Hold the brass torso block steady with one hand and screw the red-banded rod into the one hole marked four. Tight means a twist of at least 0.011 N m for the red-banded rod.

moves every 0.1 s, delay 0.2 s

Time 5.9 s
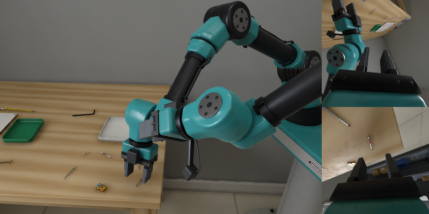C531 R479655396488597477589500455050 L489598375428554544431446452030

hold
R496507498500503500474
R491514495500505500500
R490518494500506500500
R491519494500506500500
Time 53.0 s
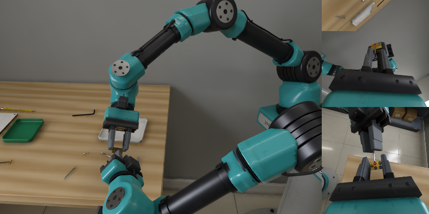C531 R467627395495559420407469483030 L468629389477517596419443491016

L500500500512492450500
L500500500511491451500
L500500500511491450500
L500500500512491450500
L500501500512491450500
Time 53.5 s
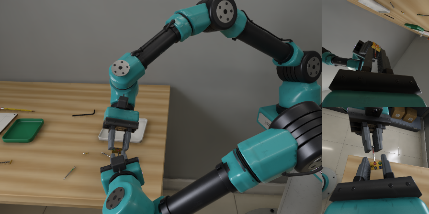C531 R467627395495559420407469483030 L468629389478517596410534473016

L500500500512491451500
L500500500512491451500
L500500500512491450500
L500500500512491449500
L500500500512492451500
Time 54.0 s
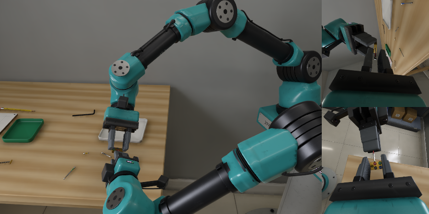C531 R467627395495559420407469483030 L468629389477517596481596479016

L500500500511492453500
L500500500507495471500
L500499500502498490500
hold
hold
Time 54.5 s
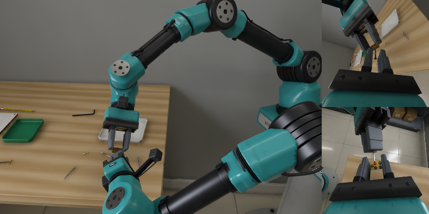C531 R467627395495559420407469483030 L468629389478517596544590494016

L500501500500500501493
hold
L500500500500500500495
hold
L500500500500500500497
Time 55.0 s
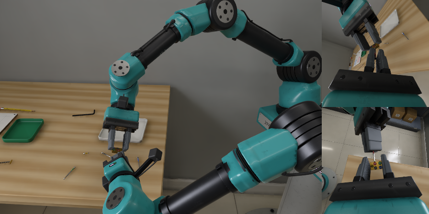C531 R467627395495559420407469483030 L468629389477517596544590494005

hold
L500500500499501503500
L500500500495504521500
L500500500491507540500
L500500500489509548500
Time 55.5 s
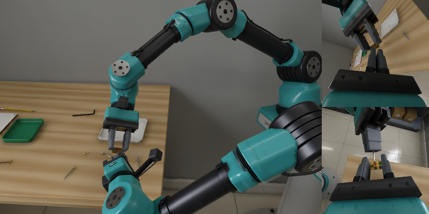C531 R467627395495559420407469483030 L468629389478517596523597488004

L500500500488509550500
L500500500488509550500
L500500500488509550500
L500500500488509551500
L500500500488509549500
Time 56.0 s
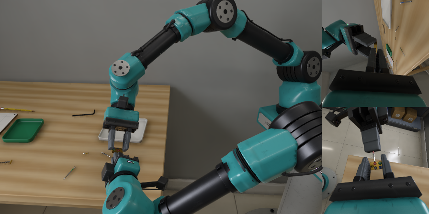C531 R467627395495559420407469483030 L468629389478517596441576473004

L500500500488509551500
L500500500489509549500
L500500500488509550500
L500500500488509551500
L500500500488509550500
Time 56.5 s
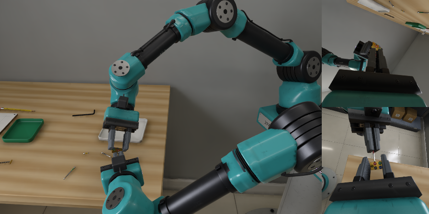C531 R467627395495559420407469483030 L468629389478517596403491479004

L500500500488509550500
L500500500488509550500
L500500500488509551500
L500500500489509549500
L500500500489509549500
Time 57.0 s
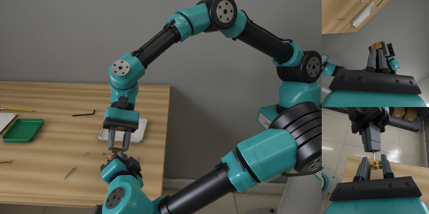C531 R467627395495559420407469483030 L468629389478517596451413504004

L500500500488509551500
L500500500488509551500
L500500500489509549500
L500500500489509549500
L500500500488508549500
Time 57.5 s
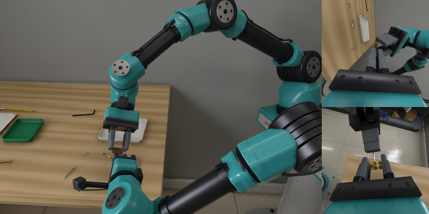C531 R467627395495559420407469483030 L468629389478517596542413525004

L500500500488509550500
L500500500488509551500
L500500500489509550500
L500500500489509550500
L500500500488509551500
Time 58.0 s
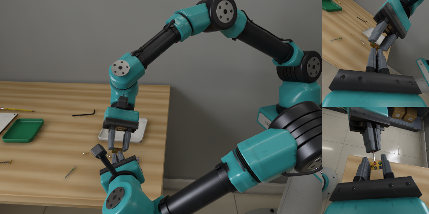C531 R467627395495559420407469483030 L468629389478517596596489525004

L500500500488509551500
L500500500489508546512
L500500500493505529500
L500500500497502511500
hold
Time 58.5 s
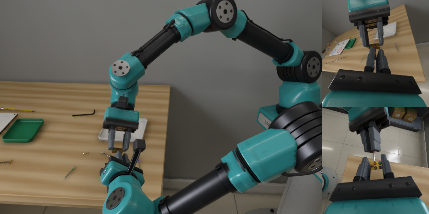C531 R467627395495559420407469483030 L468629389477517596574566506016

hold
hold
L500500500505496479500
L500500500510493458500
L500500500512491450500
L500500500512491450500
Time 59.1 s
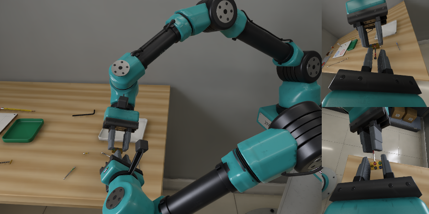C531 R467627395495559420407469483030 L468629389477517596586550511016

L500499500512491449500
L500500500512491449500
L500500500512491450500
L500500500511491451500
L500500500512491450500
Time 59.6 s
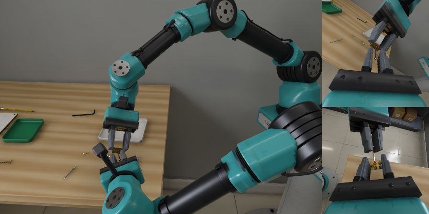C531 R467627395495559420407469483030 L468629389478517596586457527016

L500500500512491450500
L500500500512491449500
L500500500512491449500
L500500500512491450500
L500500500512491450500
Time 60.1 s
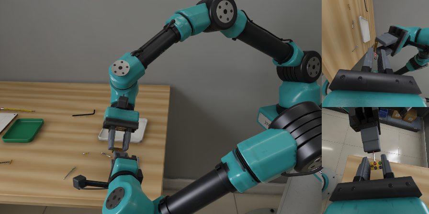C531 R467627395495559420407469483030 L468629389478517596510402519016

L500500500511491450500
L500500500511491450500
L500500500512491450500
L500500500512491450500
L500500500512491450500
